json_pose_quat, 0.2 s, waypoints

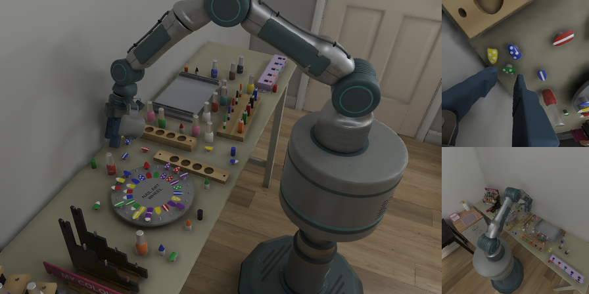R 611 388 834, 5 31 -95, -92 39 8, 34. Base. Camera -248 969 1672, 46 -61 -64, -78 -63 5
{"arm": {"position": [0.611, 0.388, 0.834], "rotation": [0.106, -0.540, 0.826, 0.120], "gripper": 0.034}, "base": [0.000, 0.000, 0.000]}

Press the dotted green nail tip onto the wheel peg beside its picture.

{"arm": {"position": [0.613, 0.388, 0.822]}}
